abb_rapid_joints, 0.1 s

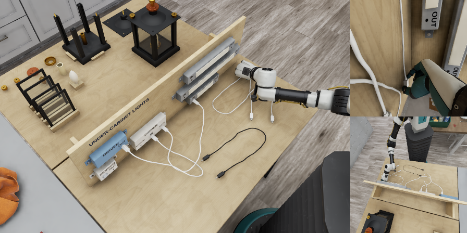R joints -2 39 72 -16 -43 16, 392 -656 13, -14 -71 -69, 98 -19 0, 13, tips 15 27 125, 15 67 126, 7 44 74, -10 41 66, -22 39 60. Torso joints 428. Base. Camera 496 376 1058, 13 -55 -82, -97 -23 0
MoveAbsJ [-1.6,39.4,72.0,-16.1,-42.9,16.0], vmax, fine, tool0;
g_MoveTo 12.8;
Set_thumb [14.6,27.3,124.6];
Set_index [15.1,66.8,125.6];
Set_middle [6.5,43.5,74.0];
Set_ring [-9.8,40.5,66.5];
Set_little [-21.6,38.7,59.8];
Set_torso [427.8];
Set_base [0.0,0.0,0.0];

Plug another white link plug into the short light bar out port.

MoveAbsJ [-1.5,39.3,71.9,-16.1,-42.9,15.9], vmax, fine, tool0;
g_MoveTo 7.2;
Set_thumb [14.6,33.3,124.6];
Set_index [15.1,60.8,125.6];
Set_middle [6.5,43.6,73.6];
Set_little [-21.4,38.6,59.8];
Set_base [0.1,0.0,0.0];
